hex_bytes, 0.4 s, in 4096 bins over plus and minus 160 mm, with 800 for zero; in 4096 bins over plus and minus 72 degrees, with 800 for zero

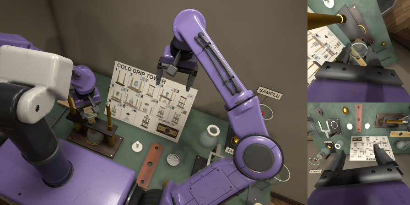R 120 525 482, 0 100 0, -98 0 20, 86. L -182 790 525, 0 100 0, -91 0 -41, 48. Base. Camera 1729, 8 79 60, 99 -11 0

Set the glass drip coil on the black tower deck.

80080080080080080016F80880494F7FF7FF80899E800800800
